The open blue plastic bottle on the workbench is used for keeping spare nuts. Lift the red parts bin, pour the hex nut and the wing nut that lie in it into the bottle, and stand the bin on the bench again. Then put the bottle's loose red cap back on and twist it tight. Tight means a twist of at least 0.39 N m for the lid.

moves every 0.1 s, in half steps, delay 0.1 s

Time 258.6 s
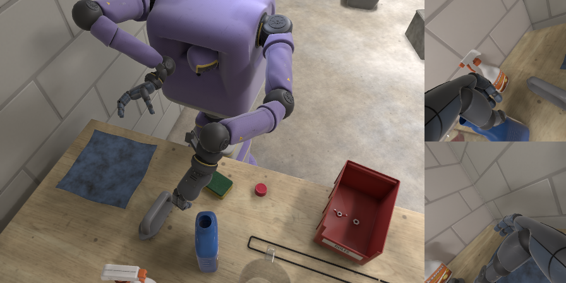C553 R434688423506534406400500494082t517489604i526592607m507592607e400632477 L481687342500600500562500579013t517476606i526447606m507447606e547668409

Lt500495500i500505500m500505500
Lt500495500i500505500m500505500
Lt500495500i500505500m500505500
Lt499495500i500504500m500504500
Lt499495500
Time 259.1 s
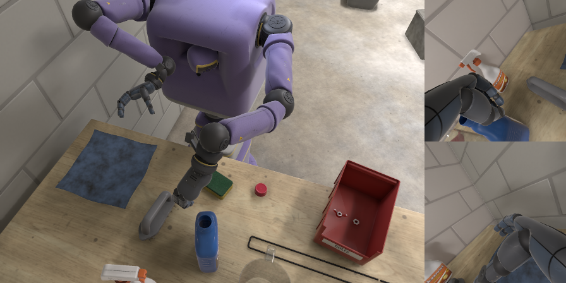C553 R434688423506534406400500494082t517489604i526592607m507592607e400632477 L481687342500600500562500579000t517469606i526454607m507454607e547668409

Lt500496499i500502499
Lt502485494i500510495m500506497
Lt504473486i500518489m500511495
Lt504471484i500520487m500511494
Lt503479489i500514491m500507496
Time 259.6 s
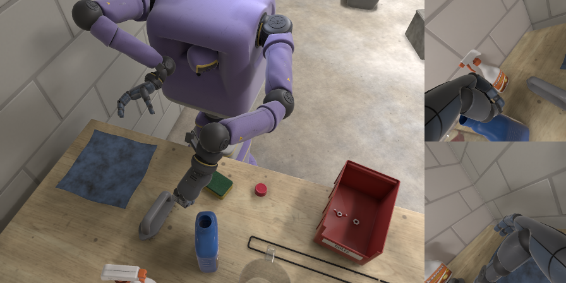C553 R434688423506534406400500494082t517489604i526592607m507592607e400632477 L481687342500600500562500579000t517462604i526458605m507458605e547668409

Lt502485493i500510494m500504498
L500490503500498500500t500497497i500500498m500495500
L502482501499496502500t499519502i500479503m500479503
L501474498499494502500t499533501i500471502m500469502
L505472496499494502500t499534501i500470501
L506468495497492500500t500522500i500481499m500482499
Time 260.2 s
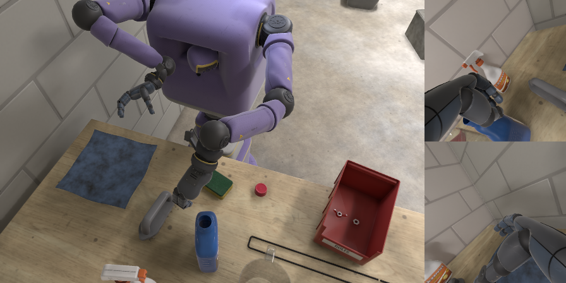C553 R434688423506534406400500494082t517489604i526592607m507592607e400632477 L481684342500600499560501580018t516475606i526442608m507442608e546666409

L511466489497488500500m500491499
L516470482497486500500
L522476474496486502500
L526484470496484502500t501500500i500500499m500500499
L527492468498484503500
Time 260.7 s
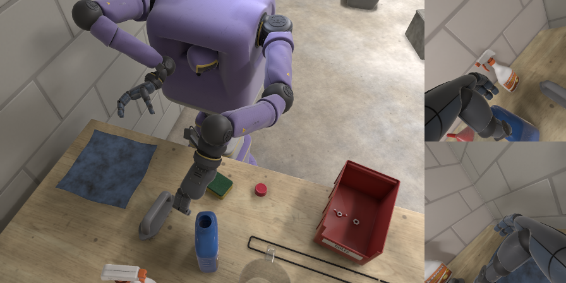C553 R434688423506534406400500494082t517489604i526592607m507592607e400632477 L485677337499600497551503586058t516497606i526423607m507423607e545661409

L525496471498486503500
L524496473497488500500
L520496477497490500500
L516496482497492500500
L514496488497492500500
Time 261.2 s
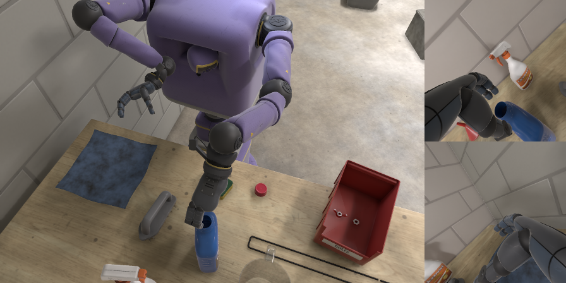C553 R434688423506534406400500494082t517489604i526592607m507592607e400632477 L491676328498600495540505592058t517497606i526423606m507423606e543658409

L512496491497494500500
hold
hold
hold
hold
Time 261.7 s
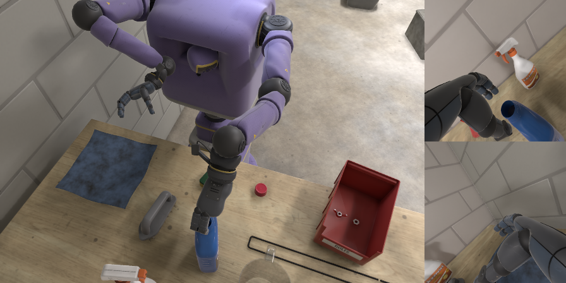C553 R434688423506534406400500494082t517489604i526592607m507592607e400632477 L493676325498600494536507593058t517497606i526423606m507423606e542657409

L501510506
L501526506500502500500
L501536506
L499538504t500495500i500505500m500505500
L502534504t500490500i500507500m500504500
